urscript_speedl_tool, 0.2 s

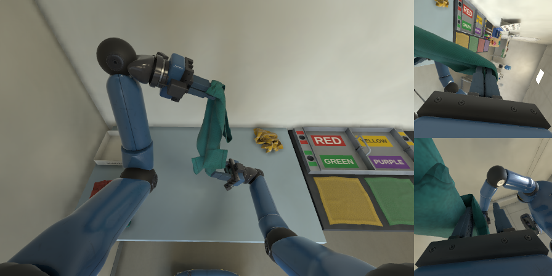R 26 609 366, -82 -56 -14, 16 0 -99, 43. L 13 293 402, 88 46 12, 46 -89 -3, 7. Base. Head 0 50. Camera 963, 0 77 64, 100 0 0

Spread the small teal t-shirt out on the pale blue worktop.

speedl(in_tool([0.001, -0.002, -0.001, 0.00, 0.00, 0.00]), a=5) # right
rq_move(139) # right
speedl(in_tool([0.000, 0.000, 0.000, 0.00, 0.00, 0.00]), a=5) # left
rq_move(236) # left
set_base([0.000, 0.000, 0.00])
set_head([0.00, 0.00])
